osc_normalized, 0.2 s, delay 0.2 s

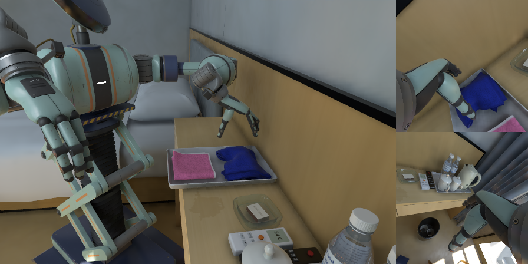R 459 -289 268, 0 0 -100, 100 0 0, 96, tips 15 -12 123, 21 106 124, 4 106 125, -13 107 122. L 514 228 141, 6 4 -100, -77 -63 -7, 96, tips 15 13 123, 21 -106 124, 4 -106 125, -13 -107 122. Camera 856 -445 489, -55 72 -42, 79 61 3

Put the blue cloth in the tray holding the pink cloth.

[0.000, 0.000, 0.000, 0.000, 0.000, 0.000, -1.00, 0.000, 0.000, 0.000, 0.000, 0.000, 0.000, 0.000, 0.000, 0.000, 0.000, 0.000, 0.000, -0.037, -0.071, 0.090, 0.002, -0.003, -0.072, -1.00, 0.000, 0.000, 0.000, 0.000, 0.000, 0.000, 0.000, 0.000, 0.000, 0.000, 0.000, 0.000]
